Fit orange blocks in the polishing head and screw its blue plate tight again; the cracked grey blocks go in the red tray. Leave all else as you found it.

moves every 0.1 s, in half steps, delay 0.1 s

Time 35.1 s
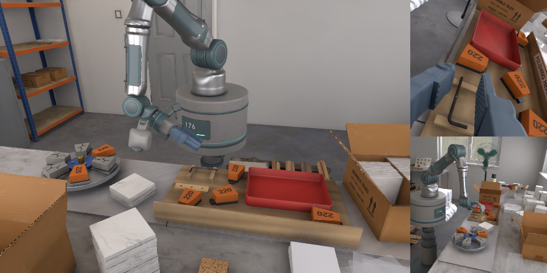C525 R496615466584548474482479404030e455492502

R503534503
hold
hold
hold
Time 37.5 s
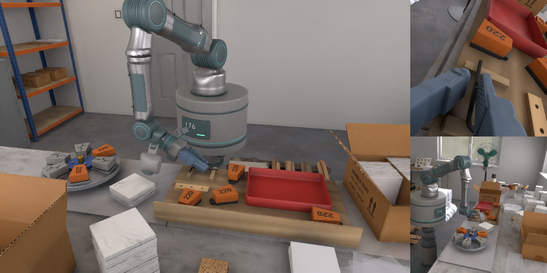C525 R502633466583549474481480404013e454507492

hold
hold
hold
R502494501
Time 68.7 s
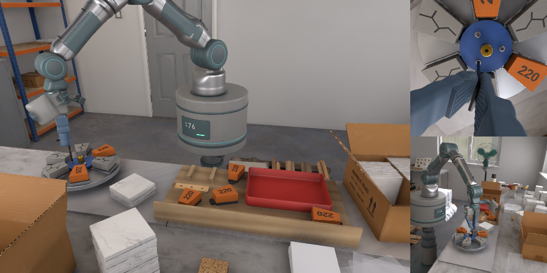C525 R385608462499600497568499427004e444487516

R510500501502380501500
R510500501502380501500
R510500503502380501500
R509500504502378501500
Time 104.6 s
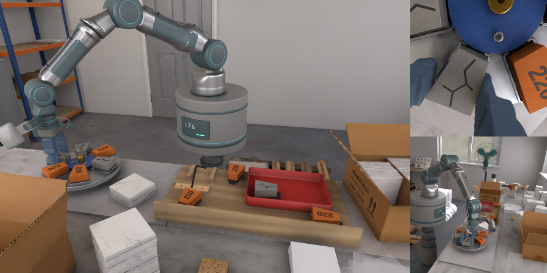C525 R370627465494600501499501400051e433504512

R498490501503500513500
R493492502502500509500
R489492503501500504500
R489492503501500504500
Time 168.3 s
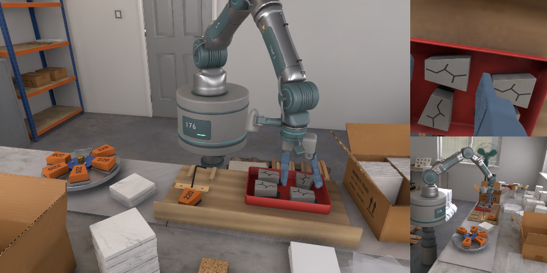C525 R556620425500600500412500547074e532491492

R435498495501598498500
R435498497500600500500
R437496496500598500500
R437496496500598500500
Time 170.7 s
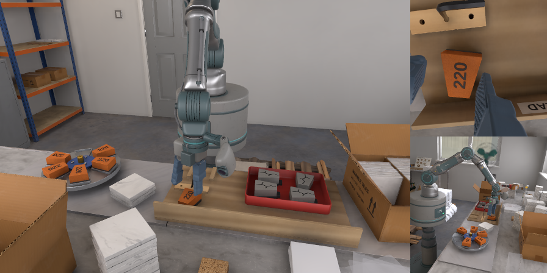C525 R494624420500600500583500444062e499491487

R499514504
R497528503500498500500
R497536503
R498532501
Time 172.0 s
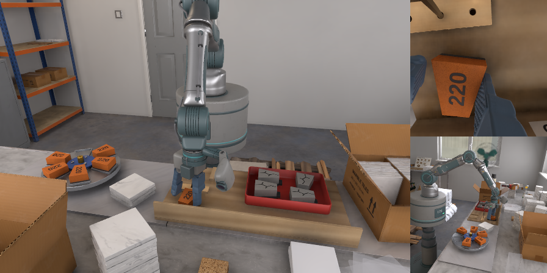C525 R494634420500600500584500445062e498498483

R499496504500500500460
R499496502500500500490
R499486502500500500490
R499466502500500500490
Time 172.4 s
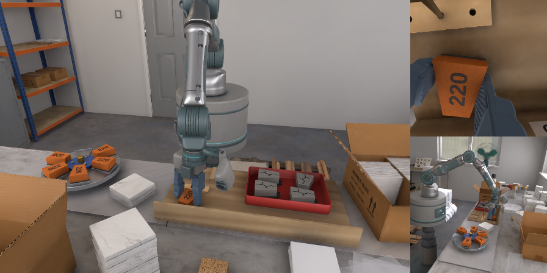C525 R494634420500600500584500445051e498497483

R499448504
R499444504
R499456502
R499476502
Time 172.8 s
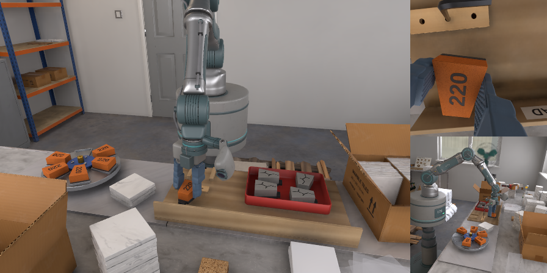C525 R494625420500600500584500445051e498491487

hold
hold
R490472508
R479442515
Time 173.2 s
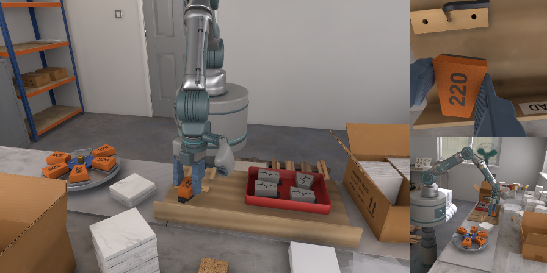C525 R493623420500600500584500445051e498490488

R459410529500498500500
R443402543502494501500
R419412555504488501500
R402436565506482502500
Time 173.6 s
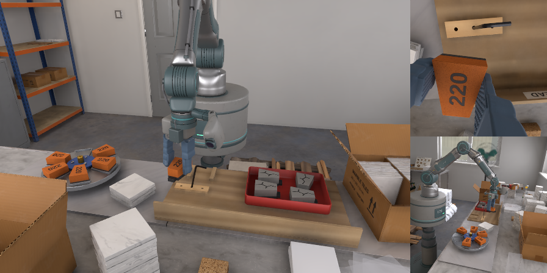C525 R483605427500600500586500449051e493478499

R389466574508478500500
R386486577508474500500
R384496579508474500500
R384498579508474502500
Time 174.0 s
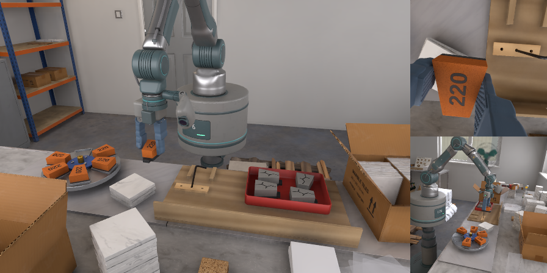C525 R464602440501600504592501462051e486474505

R384498579508474502500
R384498579510472503500
R384498579510472503500
R384498579508472502500
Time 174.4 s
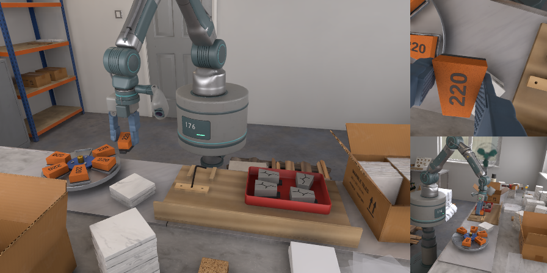C525 R438601458499600510598502482051e472472513

R384498579508472502500
R384496579508474500500
R384496579510474503500
R384500577510474503500
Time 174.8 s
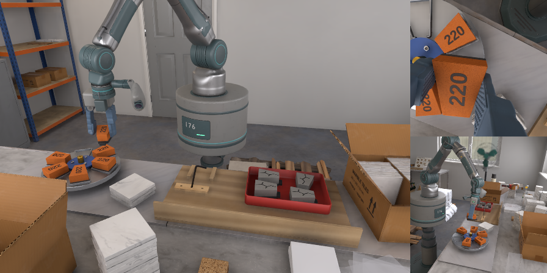C525 R415601473498599514600502501051e462472519

R389514574508474502500
R397530568506478502500
R417554557506484502500
R437570541
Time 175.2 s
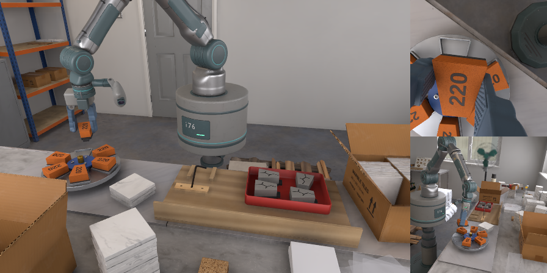C525 R395607487496598517599501516051e450478522

R460572527501496502500
R475560516
R490534508
hold
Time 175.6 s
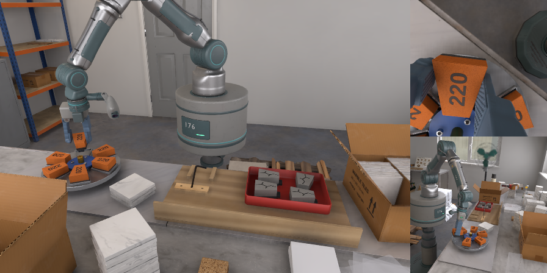C525 R389620491495598518598501518051e442485520

hold
R504496501
hold
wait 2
R504496499
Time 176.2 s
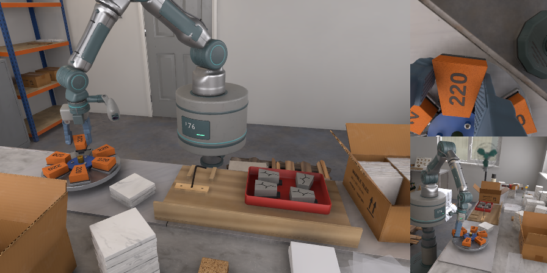C525 R389620491495598518598502518051e443485520

hold
hold
hold
R504508501
R504520501499502502500
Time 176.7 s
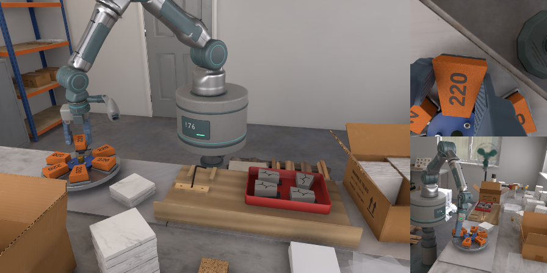C525 R389620491495598518598502518051e443485520

R502522501
R501514498
R503504497
R508502500
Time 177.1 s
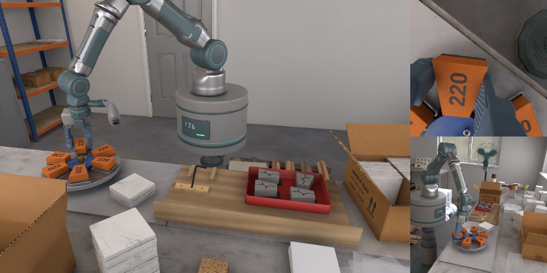C525 R389624491495598518599502517051e441488518

R506500500
R501498498
R501498498
R506500500498500499500
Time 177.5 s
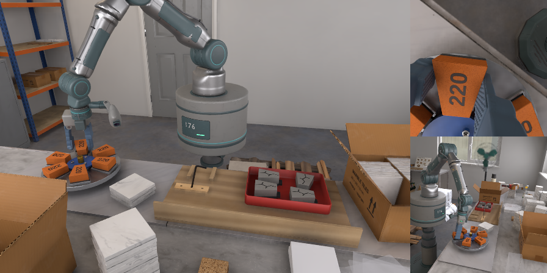C525 R390625490494598518599503517051e441488518

R506500500
R503500497498500499500
R502502492496500499500
R504502493492500498500
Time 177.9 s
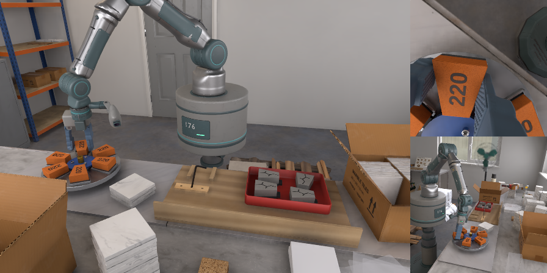C525 R390625490495598517599502517051e441489518

R506502493492500498500
R506502493492500498500
R505502495491500496500
R502504499487500494500
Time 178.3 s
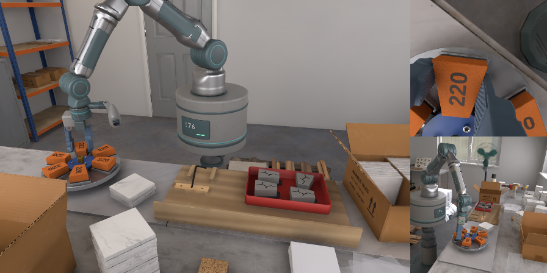C525 R391626488497599511599501516051e440488519

R501504502485500494500
R501504504486500496500
R501500504492502498500
hold
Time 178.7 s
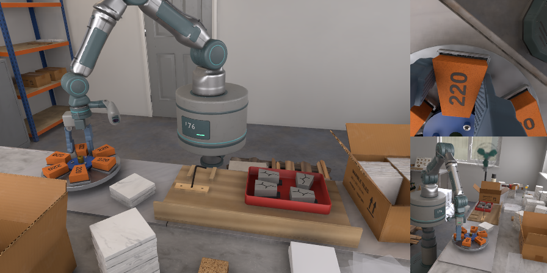C525 R390627488501600501599499517051e438488523

hold
R502498501498500499510
R502498501498500499508
hold
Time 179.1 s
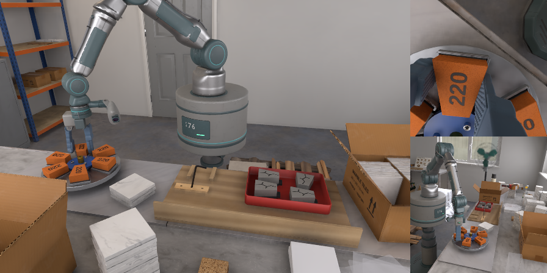C525 R390627488501600500599499516050e438488523

R501494502
R504476501
R506454502
R511428499
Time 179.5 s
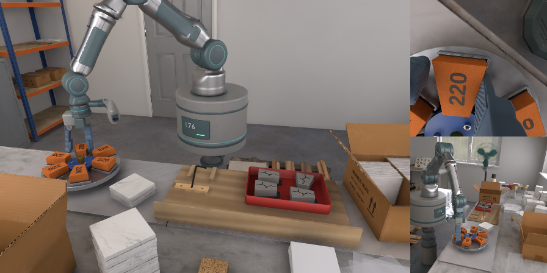C525 R390625488501600500599499516059e440485524

R519410497
R539398486501494502500
R564402476501488502500
R595434463503476503500
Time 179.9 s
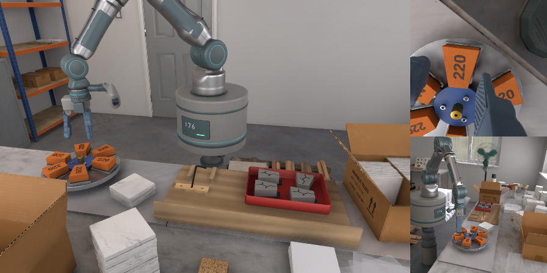C525 R395607487500600500598500519059e451473528

R613470456505466503500
R625494450507458504500
R625498448505456503465
R625498448505456505500
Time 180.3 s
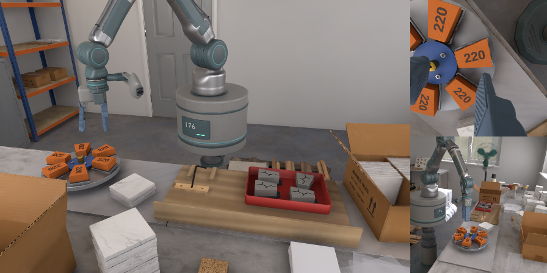C525 R417602477497600503591502541059e465467524

R625498450505456505500
R627498449505456505500
R627498451505456503500
R625498450505456503500
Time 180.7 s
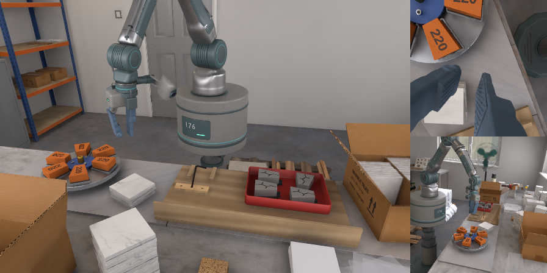C525 R439601468491599505577503564024e475466520

R625498450505456503500
R625498450505456503500
R623498450505456503500
R623498450505458503500
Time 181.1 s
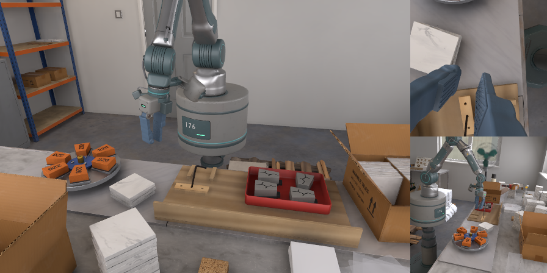C525 R466601456485599506550502587024e492466513

R621500449503458503500
R614514454503462503500
R597530462503470503500
R567544474502482501500
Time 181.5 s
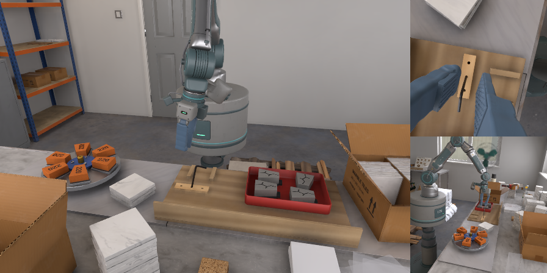C525 R490603446480598505524500597024e505470507

R537546485
R514530495
hold
hold
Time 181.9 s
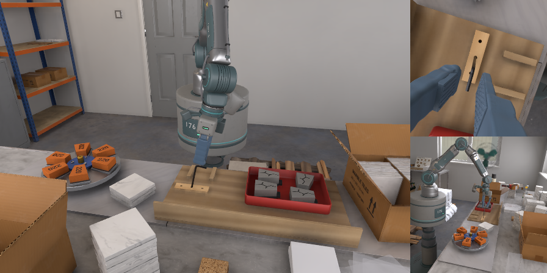C525 R497611443480598504519500598024e507474502

hold
hold
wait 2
R497498503
R495498505
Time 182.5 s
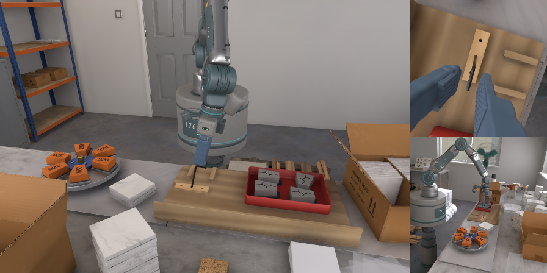C525 R497611443480598504519500598024e507474502

hold
hold
hold
R496512499501498498492
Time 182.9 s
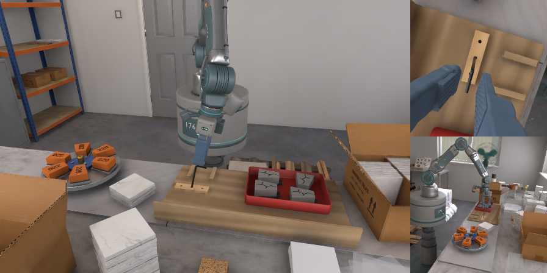C525 R496611443480598504519500598024e507474502

R490526497502496499500
R486534496
R490528497
R494522498
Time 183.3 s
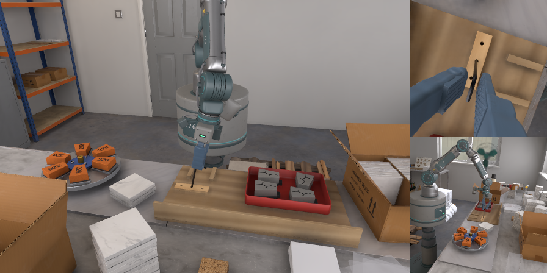C525 R494617442481598505518498598016e506478498

R496516499
R496508499
hold
hold
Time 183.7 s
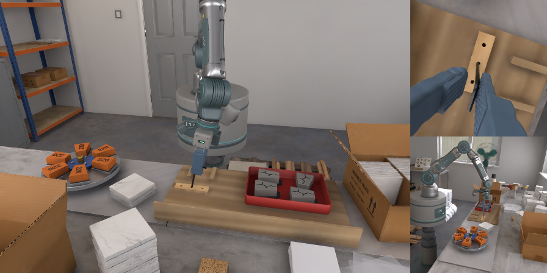C525 R494620441481598505518499598016e506480496

R499498504501500498484
R499498502
hold
hold
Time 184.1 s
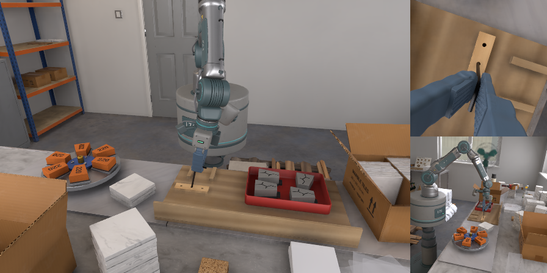C525 R494620441482598505518498598004e505480496

R499496502498500499500
R495494503496500493500
R488490505496500484500
R486480505495500480500
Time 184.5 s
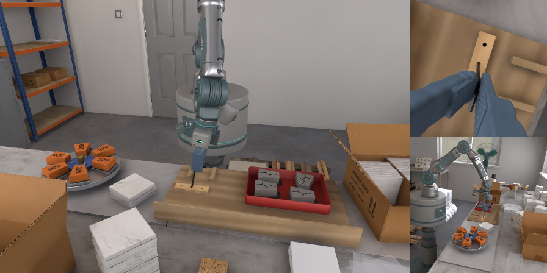C525 R494619442484599504518499598004e505480497

R486470505495500480500
R490458506495500486500
R495452505497500489500
R497466503
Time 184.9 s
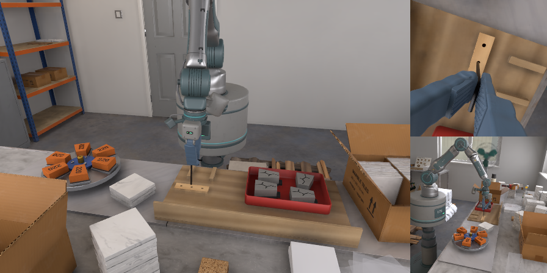C525 R491612442497600500517500598004e498474503

hold
R499498502
hold
hold
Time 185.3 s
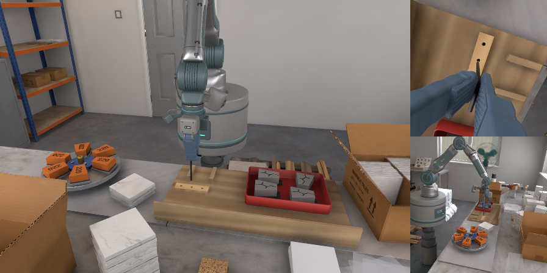C525 R491611442498600501518500598004e498473504

R499496504
hold
R499496504
R499496504
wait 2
R488476505
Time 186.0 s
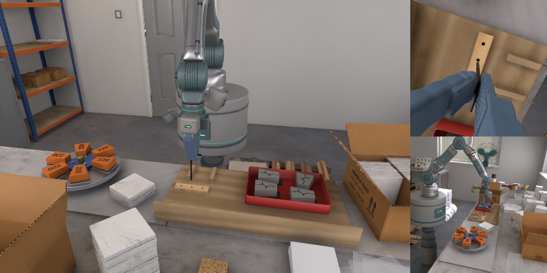C525 R491610442498600501518500598004e498473504

R473456507500498500500
R442448516500494500500
R413460523500490500500
R390478527500488500500
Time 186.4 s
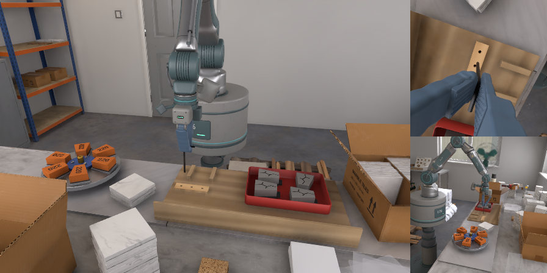C525 R481602445499600500514500599004e493469510

R379490528502484501500
R374498529502482501500
R374498529501482502500
R374498529499484502500
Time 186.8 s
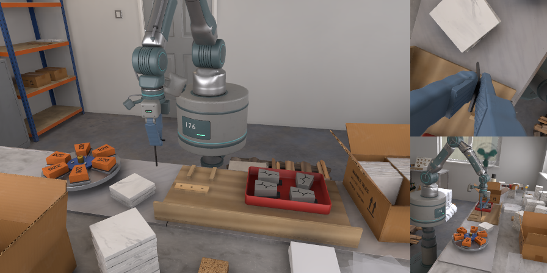C525 R457601450500600501502499600004e481469513

R374498529501484502500
R374498529501484502500
R373498526501482502500
R375498527499482502500
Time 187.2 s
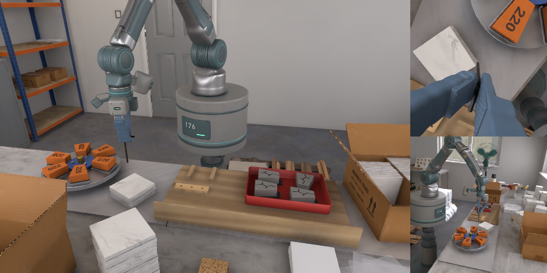C525 R432601456500600501490499600004e469472515

R374498529499482502500
R379498528501484502500
R386498526501486502500
R408498521501488502500
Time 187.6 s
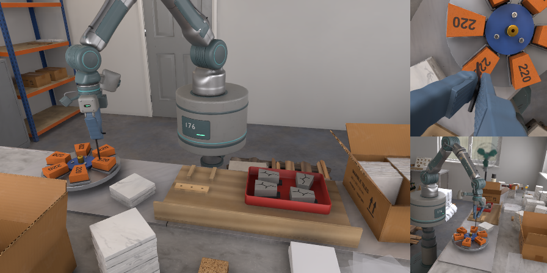C525 R408601461500600501479499598004e457477517

R436498516499490502500
R469496508
hold
hold
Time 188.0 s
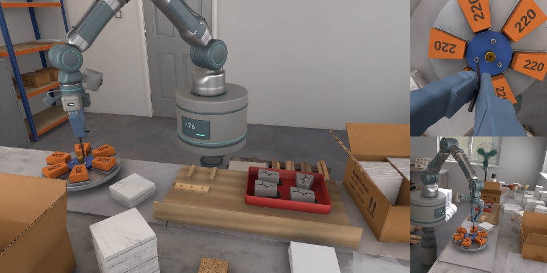C525 R399601463500600501475499597004e452479517

hold
hold
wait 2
R504498499
hold
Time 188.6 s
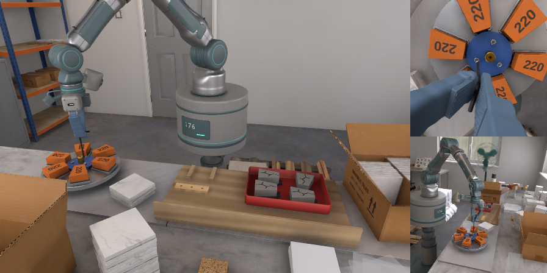C525 R399601463500600501475499597004e452479517

R504498499
hold
hold
R501510498500496500500
R499522498502492501500
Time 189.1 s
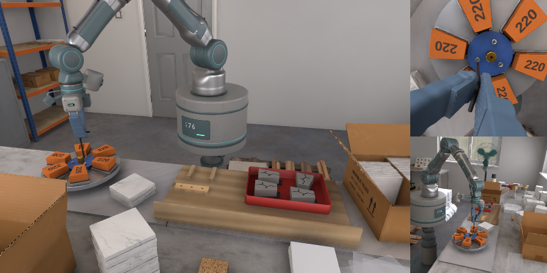C525 R399602463500600501475499597004e453479517

R501524498
R504516501
R505508503
R505506503
